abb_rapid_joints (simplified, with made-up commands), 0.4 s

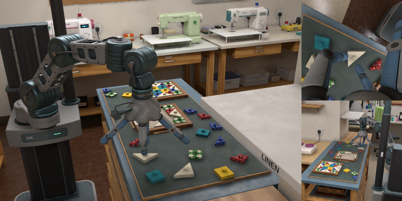R joints -22 -17 39 58 -1 83 -121, 584 368 62, 0 0 -100, -95 32 0, 31, tips 0 -25 158, 124 0 138, 0 25 157, -124 0 138. Torso joints 499. Base. Camera 1373 183 547, -89 23 -39, 27 96 -4
MoveAbsJ [-22.0,-17.3,38.8,58.1,-0.9,83.2,-121.0], v10, fine, tool0;
g_MoveTo 31.2;
Set_thumb [0.0,-25.1,157.6];
Set_index [124.4,0.0,137.8];
Set_middle [0.0,25.0,157.2];
Set_ring [-124.0,0.0,138.2];
Set_torso [498.7];
Set_base [0.0,0.0,0.0];

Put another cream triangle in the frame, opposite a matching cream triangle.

MoveAbsJ [-21.2,-18.4,39.2,61.5,-0.5,79.5,-121.1], v60, fine, tool0;
g_MoveTo 30.7;
Set_thumb [0.0,-25.5,157.6];
Set_index [124.5,0.0,137.9];
Set_middle [0.0,24.7,157.3];
Set_ring [-124.5,0.0,138.1];
